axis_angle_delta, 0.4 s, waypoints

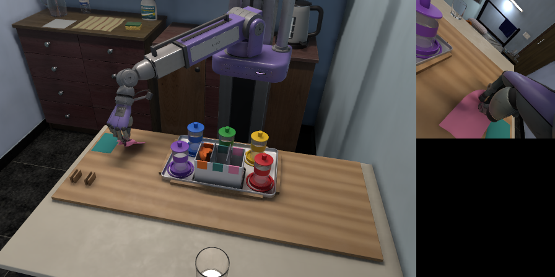R 639 -304 908, 0 0 -100, 99 10 0, 0, tips 15 39 122, 23 50 120, 5 49 124, -8 29 68, -16 30 59. Base. Camera 1499 256 1662, -77 -22 -60, -29 96 2

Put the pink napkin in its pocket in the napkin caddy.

position: 0.2 3.8 7.0; rotation: -0.19 -0.28 -0.94 7.0; gripper: 0.1; thumb: 0.3 1.8 -0.9; index: -0.2 -0.6 -0.2; middle: -0.1 -1.0 -0.6; ring: 0.0 0.0 -0.4; little: 0.0 0.0 -0.2
base: 0.0 0.0 0.0
